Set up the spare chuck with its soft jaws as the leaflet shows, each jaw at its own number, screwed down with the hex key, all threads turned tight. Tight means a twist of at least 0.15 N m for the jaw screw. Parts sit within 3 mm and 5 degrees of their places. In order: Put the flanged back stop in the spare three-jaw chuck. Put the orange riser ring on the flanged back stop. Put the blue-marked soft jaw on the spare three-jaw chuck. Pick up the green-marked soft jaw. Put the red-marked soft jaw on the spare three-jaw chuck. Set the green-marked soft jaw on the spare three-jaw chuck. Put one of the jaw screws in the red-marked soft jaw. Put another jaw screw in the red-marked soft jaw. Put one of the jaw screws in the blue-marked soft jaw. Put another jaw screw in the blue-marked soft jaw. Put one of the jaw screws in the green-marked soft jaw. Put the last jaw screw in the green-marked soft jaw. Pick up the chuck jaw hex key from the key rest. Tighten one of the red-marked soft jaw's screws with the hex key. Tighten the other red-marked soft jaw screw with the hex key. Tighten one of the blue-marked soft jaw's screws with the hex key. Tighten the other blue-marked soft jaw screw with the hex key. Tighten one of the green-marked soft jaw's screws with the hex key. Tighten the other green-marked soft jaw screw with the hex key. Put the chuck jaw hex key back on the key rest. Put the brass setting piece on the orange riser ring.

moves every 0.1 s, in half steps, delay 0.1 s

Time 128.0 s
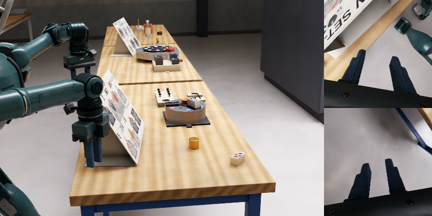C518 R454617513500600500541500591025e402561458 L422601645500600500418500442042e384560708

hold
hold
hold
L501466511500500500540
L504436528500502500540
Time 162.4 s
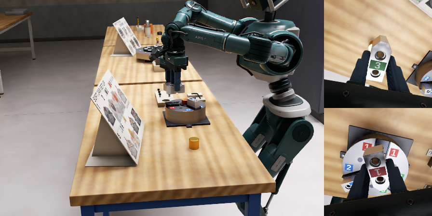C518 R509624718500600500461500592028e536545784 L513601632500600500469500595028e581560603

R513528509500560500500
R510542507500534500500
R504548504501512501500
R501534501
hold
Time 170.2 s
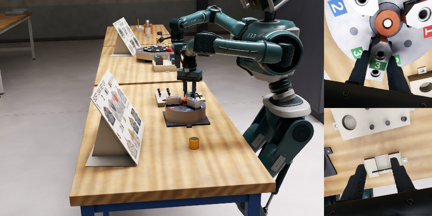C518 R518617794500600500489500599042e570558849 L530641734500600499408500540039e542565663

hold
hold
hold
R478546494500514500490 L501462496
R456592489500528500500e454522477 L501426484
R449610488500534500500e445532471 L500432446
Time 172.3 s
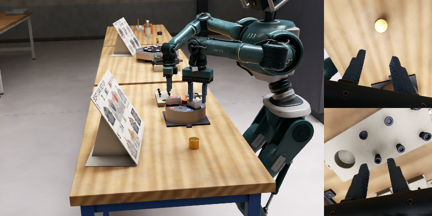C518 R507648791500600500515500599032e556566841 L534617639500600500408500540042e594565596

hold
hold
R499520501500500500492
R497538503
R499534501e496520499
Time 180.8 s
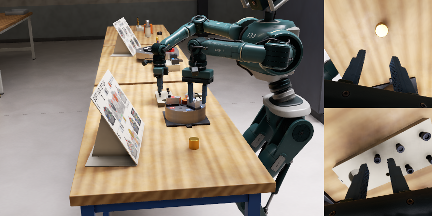C518 R494648789500600499515501599032e549569835 L534617639500600499408501540042e594564596

hold
R497520500500500500492
R497538500
R497532500 L500500500
R499516499
hold
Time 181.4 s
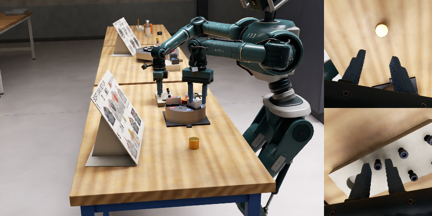C518 R493653789500600499515501599024e548571834 L534617640500600499408501540042e594564596

hold
hold
R500500500500500500476
hold
hold
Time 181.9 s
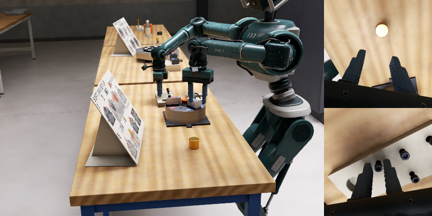C518 R494654789500600499515501599012e548571834 L534617640500600499408501540042e594564596

hold
hold
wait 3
R500460500
R501422496
R509414473
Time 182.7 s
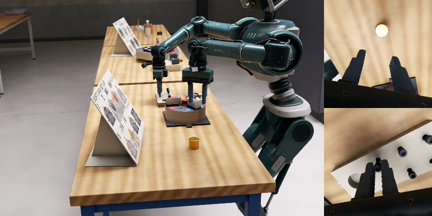C518 R494645789500600499515501599012e549568835 L534617640500600499408501540042e594564596

R516426444e494460483
R523444415
R531458395500500500500
R536464387
R533464387
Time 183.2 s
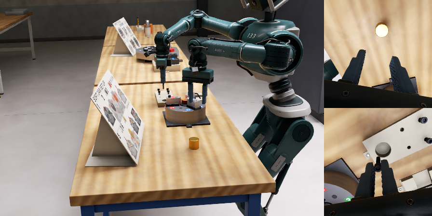C518 R502629763500600500515500599012e544560826 L534617640500600499408501540042e594564596

R533466387
R534466385e470470424
R534464385
R533466387
R532472391
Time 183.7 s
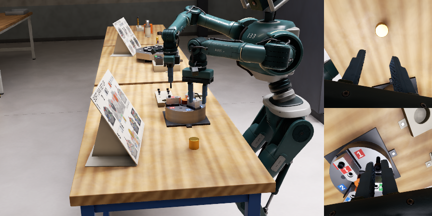C518 R511621735500600500515500599012e536553804 L534617639500600499408501540042e594564596

R529484400
R520516437
R509542476
R501534496
R500512500
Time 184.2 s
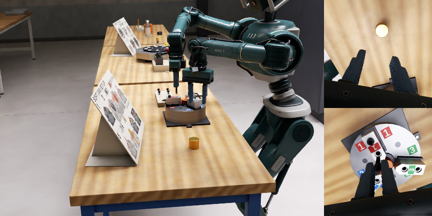C518 R515625720501600499515501599012e533554792 L534617640500600499408501540042e594564596

hold
hold
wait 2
R497504500
R496506502
R497510503
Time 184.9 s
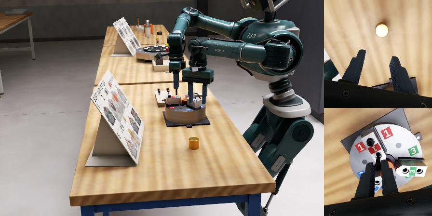C518 R515625720501600499515501599012e533555792 L534617639500600499408501540042e594564596

R499510501
R500510500501500501500
R500510500
R500510500
R500510500
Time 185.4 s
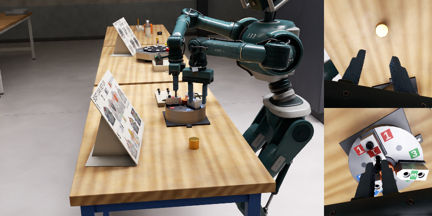C518 R515628720500600500515500599012e532556791 L534617639500600499408501540042e594564596

R500510500
R500512500
R500510500
R500510500
R500510500
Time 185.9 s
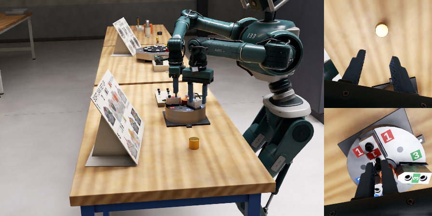C518 R515631720500600500515500599012e532557791 L534617640500600499408501540042e594564596

R500510500
R500510500
R500510500
R501510501
R501510501
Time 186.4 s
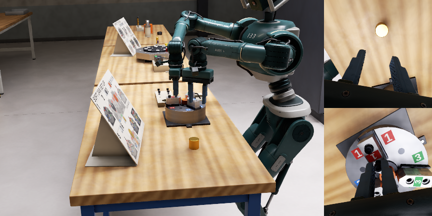C518 R515634720500600500515500599012e532558791 L534617639500600499408501540042e594564596

R500510500
R500510500
hold
R500500500500500500500
hold
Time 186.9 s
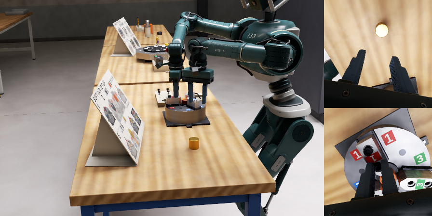C518 R515635720500600499515501599012e531559791 L534617639500600499408501540042e594564596

hold
hold
hold
hold
R500500500500500500512
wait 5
R498468514500500500508
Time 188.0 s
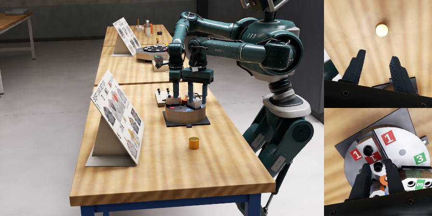C518 R515635720500600499515501599024e531559791 L534617640500600499408501540042e594564596

R496440531
R492460568
R490502602
R488520617
R487522618
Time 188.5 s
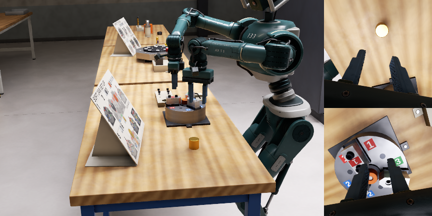C518 R513629738500600499515501599032e537557810 L534617640500600499408501540042e595564596

R487522618
R490522618501500499500e546514586
R488522617e550514578
R487520615e553518573
R487520618e555520567
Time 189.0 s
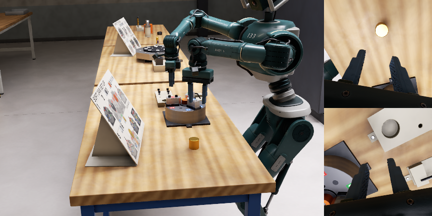C518 R509635770500600499515501599032e550562834 L534617640500600499408501540042e595564596

R487522618
R487524615
R489530607501502499500
R493540572
R499546531
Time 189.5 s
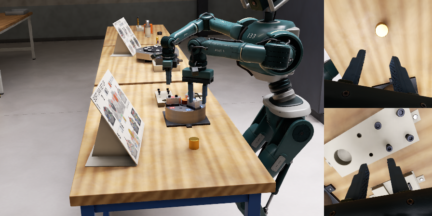C518 R506644801501600499516501599032e562569846 L534617640500600499408501540042e595564596

R499532507
hold
hold
hold
R500500500
R500504500500500500492
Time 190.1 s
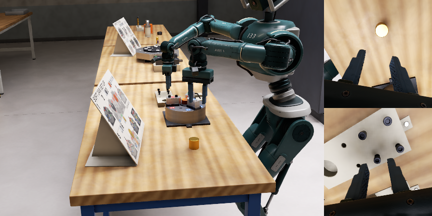C518 R505648802500600500516500599032e562570846 L534617639500600499408501540042e594564596

R499520499
R496536499
R497532500
R500516500e497496497
hold
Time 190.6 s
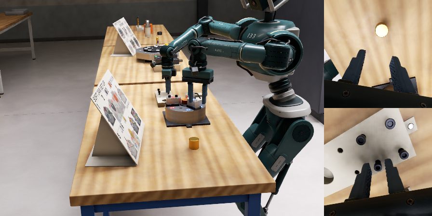C518 R505654802500600500516500599024e560571845 L534617640500600499408501540042e594564596

hold
hold
R500500500500500500476
hold
hold
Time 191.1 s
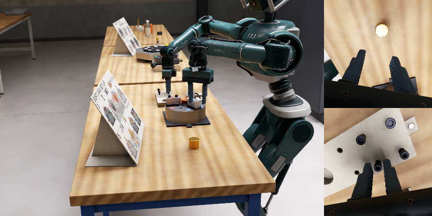C518 R505654802500600500516500599012e560571845 L534617639500600499408501540042e594564596

hold
hold
hold
R500462500
R500424494
R509416470
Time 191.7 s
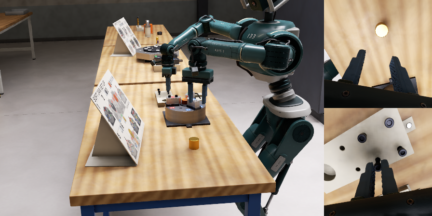C518 R505646802500600499516501599012e562569846 L534617640500600499408501540042e594564596

R519430444
R527450414
R533466392e462472465
R536474384e451466450
R536474384
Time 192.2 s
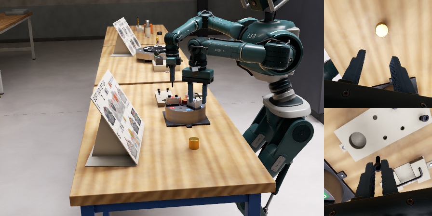C518 R513632778500600500516500599012e554561838 L534617640500600499408501540042e594564596

R537474385
R537474385
R537474385e454470423
R536474387497500500500e459468414
R534474385
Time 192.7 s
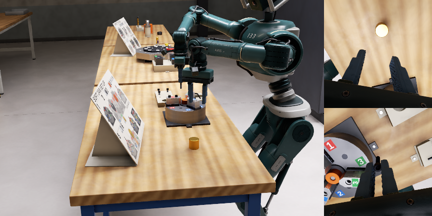C518 R524625743500600500516500599012e541553818 L534617640500600499408501540042e594564596

R536474384
R537474385
R536476387
R535482388
R534494398
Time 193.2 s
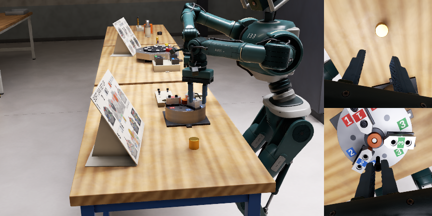C518 R534619715501600500516500599012e535548789 L534617640500600499408501540042e594564596

R521522435
R509542476
R500532497
R499512501
hold
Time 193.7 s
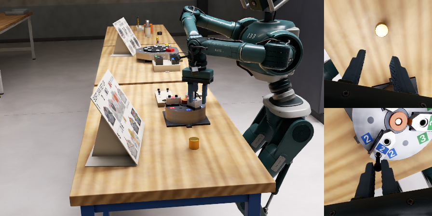C518 R536625706501600499516501599012e533551780 L534617640500600499408501540042e594564596

hold
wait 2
R499504501
R499510501501500501500
R500512503
R501512501
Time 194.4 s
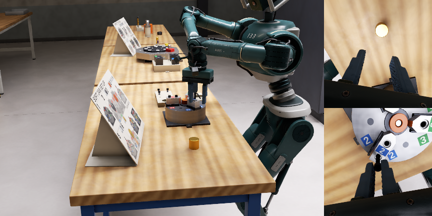C518 R536627707500600500516500599012e533552780 L534617639500600499408501540042e594564596

R500510500
R500512500
R500512500
R500512500e500498497
R500510500
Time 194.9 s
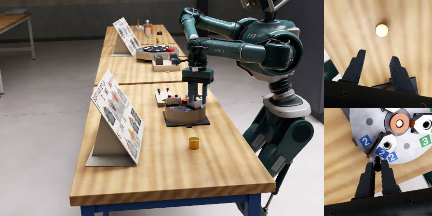C518 R536630707500600500516500599012e533553779 L534617640500600499408501540042e594564596

R500510500
R500512500
R500510500
R500510500
R501512499
